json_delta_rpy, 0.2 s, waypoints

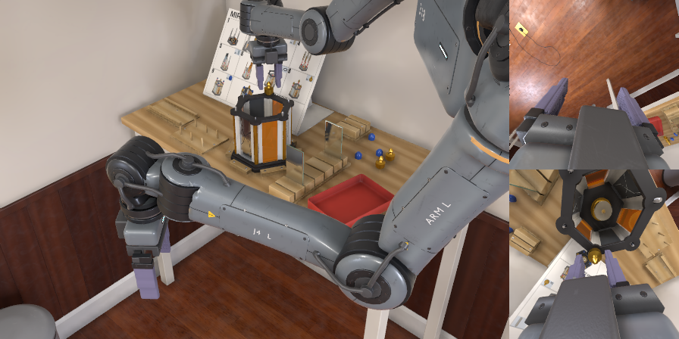R 330 -711 193, -1 0 -100, 97 24 -1, 40. L 496 63 247, 0 0 -100, 0 -100 0, 94. Base. Camera 282 712 917, 6 -81 -58, -100 -5 -3

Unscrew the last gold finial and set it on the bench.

{"right": {"position": {"x": 0.7, "y": 0.3, "z": -15.2}, "rotation": {"roll": -0.2, "pitch": 0.0, "yaw": 0.1}}, "left": {"position": {"x": 0.2, "y": 0.2, "z": 0.0}}, "base": {"forward": -0.1, "left": 0.0, "turn_left": 0.0}}
